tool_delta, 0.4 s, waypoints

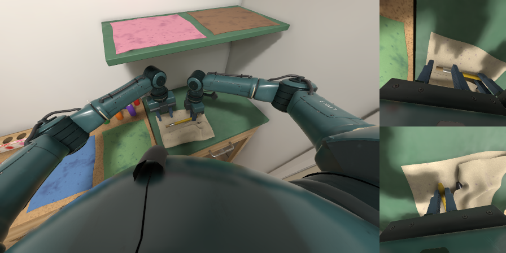R 17 493 413, -5 100 -2, 36 0 -93, 13. L -116 461 392, 2 100 0, 92 -2 39, 44. Base. Head -13 54. Camera 1309, 0 81 59, 100 0 0

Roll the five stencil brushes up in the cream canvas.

R500500500500500500515 L500500504500500501500 B500500500
